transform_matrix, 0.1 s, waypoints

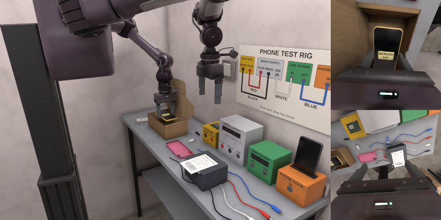R 458 -92 296, 0 0 -100, 0 -100 0, 110. L 400 294 95, -1 0 -100, -98 -18 1, 69. Base. Camera 84 -809 546, 26 90 -35, 96 -29 -5
right matrix: 1.000 -0.001 -0.002 0.458 -0.001 -1.000 0.002 -0.092 -0.002 -0.002 -1.000 0.296; gripper: 0.110
left matrix: 0.175 -0.985 -0.006 0.400 -0.985 -0.175 0.001 0.294 -0.002 0.006 -1.000 0.095; gripper: 0.069
base: 0.000 0.000 0.000

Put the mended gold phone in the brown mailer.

right matrix: 1.000 0.002 -0.008 0.459 0.002 -1.000 0.015 -0.092 -0.008 -0.015 -1.000 0.296
left matrix: 0.171 -0.985 -0.002 0.402 -0.985 -0.171 -0.013 0.294 0.013 0.004 -1.000 0.060; gripper: 0.057
base: 0.001 0.000 0.000
